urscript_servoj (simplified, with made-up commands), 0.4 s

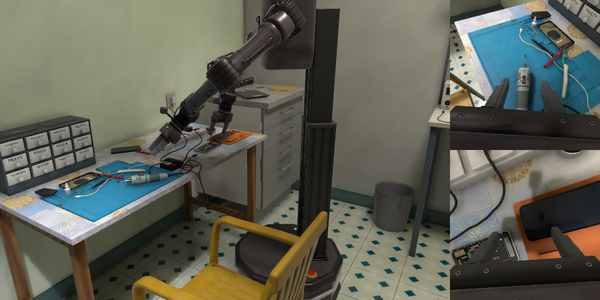R joints 22 74 -79 106 -18 -40 -37, 339 -362 53, 31 -14 -94, -72 -68 -14, 87. L joints 54 32 -97 85 -12 -70 -59, 579 156 136, 70 30 -65, 38 -92 -1, 52. Torso joints 823. Base. Camera 273 1504 603, 1 -94 -33, -100 -1 -2
right: servoj([0.3885, 1.2844, -1.3749, 1.8532, -0.3188, -0.6958, -0.6468])
right: rq_move(53)
left: servoj([0.9362, 0.5554, -1.6964, 1.4894, -0.2019, -1.2231, -1.0349])
left: rq_move(134)
set_torso([0.823])
set_base([0.000, 0.000, 0.0000])

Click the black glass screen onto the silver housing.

right: servoj([0.3416, 1.3926, -1.5059, 1.8363, 0.0721, -0.4841, -1.3408])
set_base([0.000, 0.000, 0.0002])
